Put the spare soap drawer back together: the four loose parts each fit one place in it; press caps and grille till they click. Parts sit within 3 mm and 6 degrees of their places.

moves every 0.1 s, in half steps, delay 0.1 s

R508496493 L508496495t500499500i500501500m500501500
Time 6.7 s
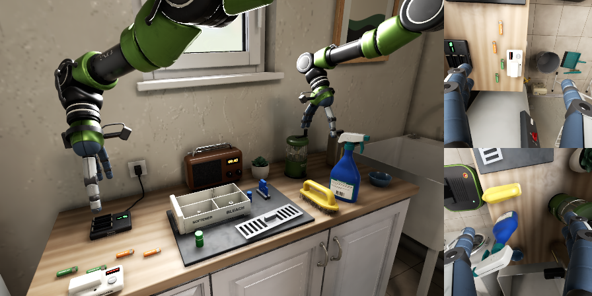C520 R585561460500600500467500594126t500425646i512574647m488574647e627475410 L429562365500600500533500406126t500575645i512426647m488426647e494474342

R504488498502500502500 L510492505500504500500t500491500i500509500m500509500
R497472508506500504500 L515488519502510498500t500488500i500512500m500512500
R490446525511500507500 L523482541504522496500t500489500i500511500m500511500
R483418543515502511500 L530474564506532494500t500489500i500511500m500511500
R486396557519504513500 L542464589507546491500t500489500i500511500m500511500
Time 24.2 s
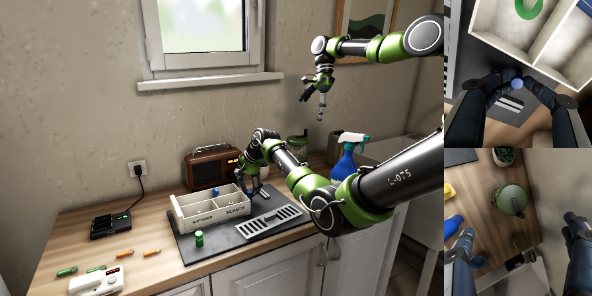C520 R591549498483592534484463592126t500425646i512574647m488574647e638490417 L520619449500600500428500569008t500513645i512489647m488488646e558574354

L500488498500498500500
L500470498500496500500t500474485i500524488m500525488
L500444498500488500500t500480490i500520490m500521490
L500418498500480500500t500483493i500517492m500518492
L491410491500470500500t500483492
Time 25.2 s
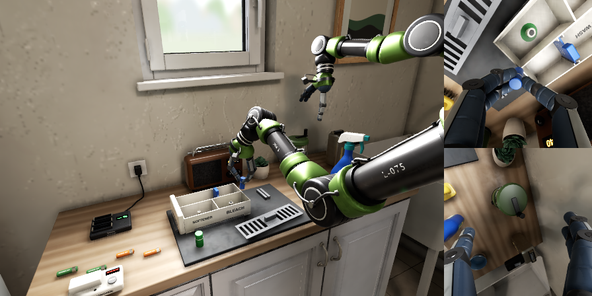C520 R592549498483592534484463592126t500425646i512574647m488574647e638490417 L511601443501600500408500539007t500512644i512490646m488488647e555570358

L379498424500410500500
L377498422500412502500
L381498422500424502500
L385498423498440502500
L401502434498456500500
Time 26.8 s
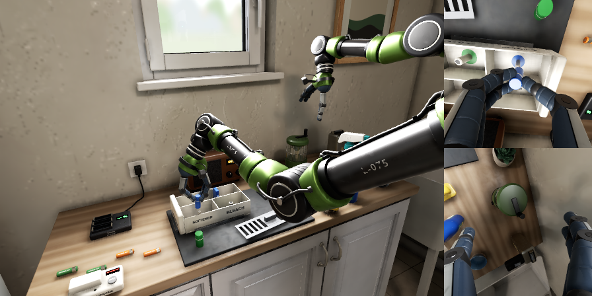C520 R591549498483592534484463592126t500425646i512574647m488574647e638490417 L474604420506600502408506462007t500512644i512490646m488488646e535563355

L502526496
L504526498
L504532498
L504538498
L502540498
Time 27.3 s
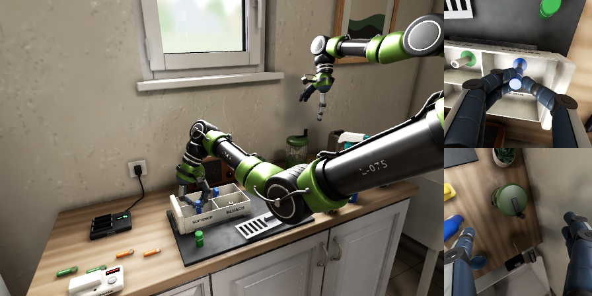C520 R591549498483592534484463592126t500425646i512574647m488574647e638490417 L473610420510599504408510462007t500512644i512490646m488488646e535563354

L502540498
L502534498
L504530498
L504526498
L504526498i500518491m500520490
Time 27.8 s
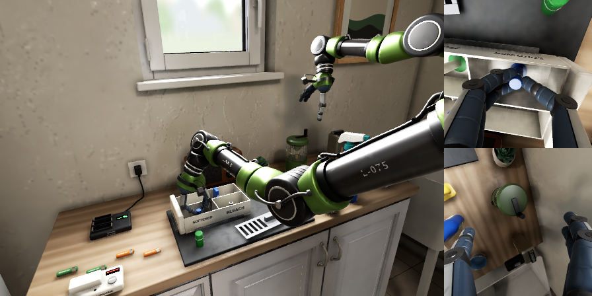C520 R591549498483592534484463592126t500425646i512574647m488574647e638490417 L473617420510599504408510462007t500512644i512490646m488488646e535564354

L504532498t500479490i500521490m500522489
L502536496t500476488i500522489m500524488
L502536496t500473485i500523489m500523489
L502534496
L502524496
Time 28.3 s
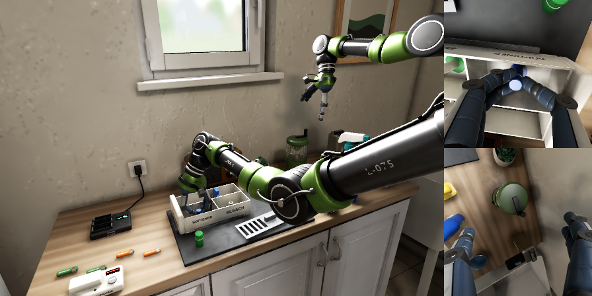C520 R593549497483592534484463592126t500425646i512574647m488574647e638490418 L474618420507600504408508462006t500512643i512490646m488489646e535564355

L502516496
L502514496
hold
L502514496
hold
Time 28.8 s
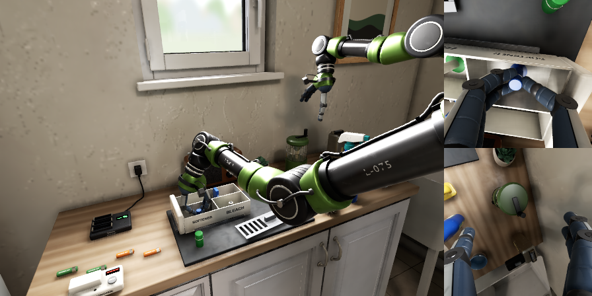C520 R592549498483592534484463592126t500425646i512574647m488574647e638490418 L473618420508600503408509461006t500512643i512490646m488489646e535564354

hold
hold
L502506496
L502498496
L502494496
L502492498
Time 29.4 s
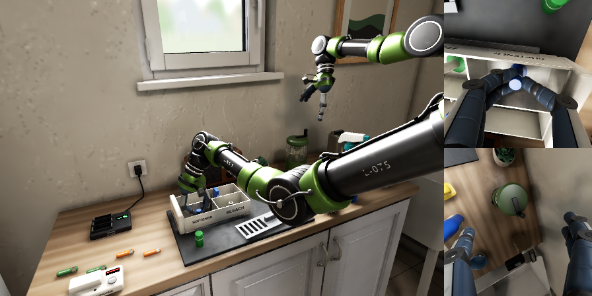C520 R592549498483592534484463592126t500425646i512574647m488574647e638490418 L473618420509600503408509462006t500512643i512490646m488488646e535564354

hold
Lt500476487i500521489m500522489
Lt500481491i500517492m500518492
Lt500479489i500519491m500520491
Lt500476487i500521489m500522489
Lt500473485i500523488m500524488
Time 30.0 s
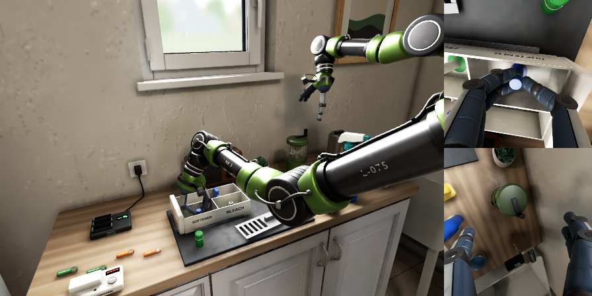C520 R591549498483592534484463592126t500425646i512574647m488574647e638489417 L473617420510599503408510462006t500512644i512490646m488488646e535564354

L504496498t500486494i500512495m500513495
L504498498t500501500i500500501m500500501
Lt500502500i500498500m500498500
Lt500502500i500497500m500498500
L502500498t500503500i500497499m500497499
Lt500507500i500490499m500492499
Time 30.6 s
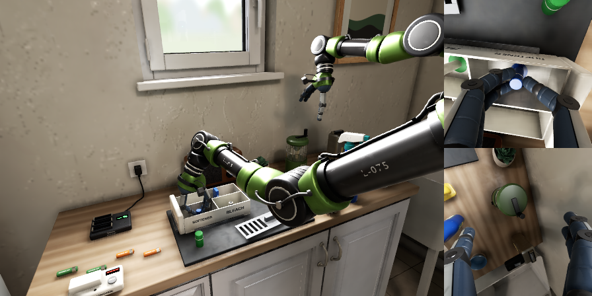C520 R591549498483592534484463592126t500425646i512574647m488574647e638490417 L474617420510599504408510462013t500516644i512487647m488485647e535564354

L502490498t500510501i500489500m500492500
L502472498t500511501i500492500m500494500
L503456490t500509501i500497500
L505444478498500502500t500501501
L507450451496500506500t500497500
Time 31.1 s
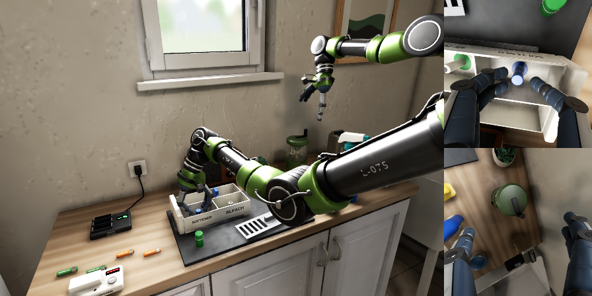C520 R591549498483592534484463592126t500425646i512574647m488574647e638490417 L474612419509600503408510462033t500528645i512478646m488478646e535565353

L511464423497500510500
L513480399497500512500t500497500
L514492385495502512500
L513502391
L510510415496500506500
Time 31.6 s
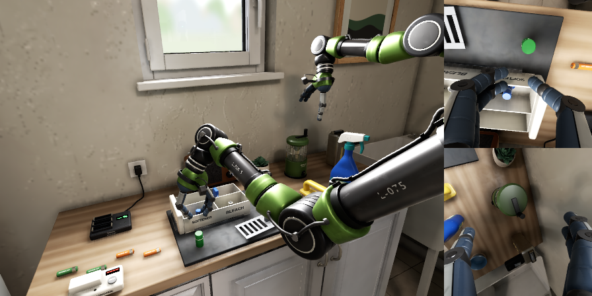C520 R591549498483592534484463592126t500425646i512574647m488574647e638490417 L475608402502600501408503462029t500523645i512478646m488478646e540575344

L506512445
L504508472498500502500
hold
hold
hold
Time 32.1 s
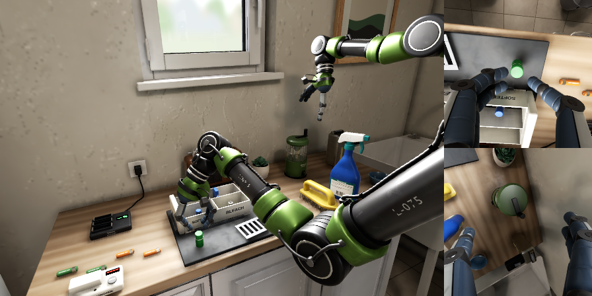C520 R591549498483592534484463592126t500425646i512574647m488574647e638490418 L476610393500600500407500462028t500523646i512478646m488478646e544581336

hold
L502508500
L502520500
L502532500
L504538498
L504538498
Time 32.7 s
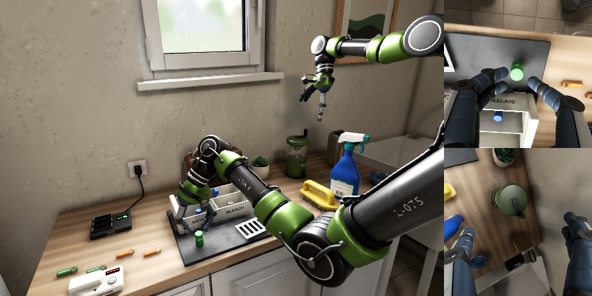C520 R591549498483592534484463592126t500425646i512574647m488574647e638490417 L476614394500600500407500462028t500523646i512478646m488478646e545581335

L504532498
L502522498
hold
hold
hold
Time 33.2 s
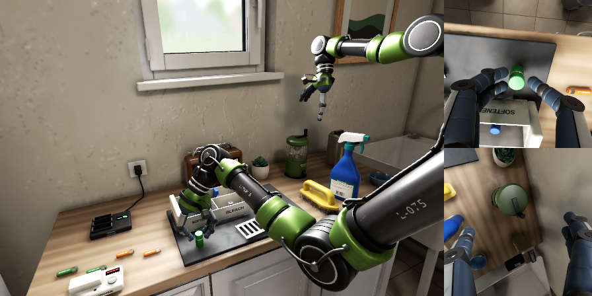C520 R591549498483592534484463592126t500425646i512574647m488574647e638490418 L476619393500600500407500462028t500523646i512478646m488478646e546582334

hold
Lt500495500i500505500m500505500
hold
Lt500495500
Lt500495500i500505500m500505500
Lt500495500i500505500m500505500
Lt500499500i500505500m500505500
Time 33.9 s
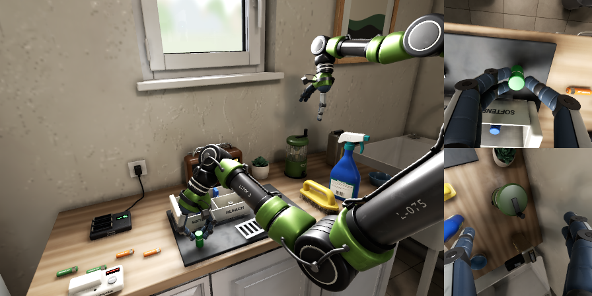C520 R591549498483592534484463592126t500425646i512574647m488574647e638490418 L476619393500600500407500462017t500517646i512483647m488483647e546582334

Lt500494497i500504498m500504498
Lt500482491i500513494m500512494
Lt500471484i500520490m500520490
Lt500471483i500523489m500522489
L502488500t500473485m500522490
